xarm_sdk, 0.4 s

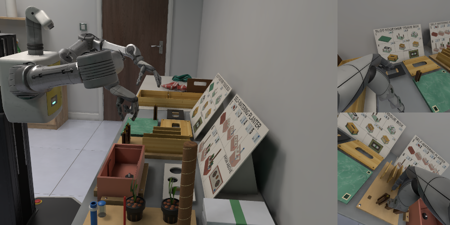R 463 -127 135, 0 0 -100, 99 -14 0, 15, tips 15 28 134, 17 73 136, 6 47 80, -11 44 71. L 548 339 184, -4 -50 -87, -100 7 0, 104, tips 9 10 133, 25 -112 135, 7 -113 135, -11 -113 131. Base. Camera 536 -1301 539, 8 95 -30, 100 -7 5
right.set_servo_cartesian([463.4, -127.0, 134.8, 180.0, -0.2, 82.1])
right.set_gripper_position(126)
right.move_thumb(15.0, 28.5, 133.8)
right.move_index(16.8, 73.4, 135.8)
right.move_middle(6.3, 46.8, 79.8)
right.move_ring(-10.9, 43.6, 70.9)
left.set_servo_cartesian([548.0, 339.0, 183.9, 180.0, -30.1, -94.0])
left.set_gripper_position(850)
left.move_thumb(8.8, 10.0, 133.1)
left.move_index(24.9, -112.4, 134.9)
left.move_middle(6.5, -112.6, 135.3)
left.move_ring(-11.3, -113.2, 131.3)
base.move(0.0, 0.0, 0.0)

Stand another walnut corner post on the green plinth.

right.set_servo_cartesian([464.1, -127.7, 103.9, 180.3, 0.2, 82.1])
right.set_gripper_position(125)
right.move_thumb(14.8, 28.5, 133.8)
right.move_index(16.6, 73.2, 135.7)
right.move_middle(6.7, 46.6, 79.6)
right.move_ring(-11.0, 43.6, 71.0)
left.set_servo_cartesian([548.0, 338.9, 184.0, 180.0, -30.0, -94.1])
left.move_thumb(8.8, 9.9, 133.1)
left.move_index(24.9, -112.5, 134.8)
left.move_ring(-11.3, -113.3, 131.3)
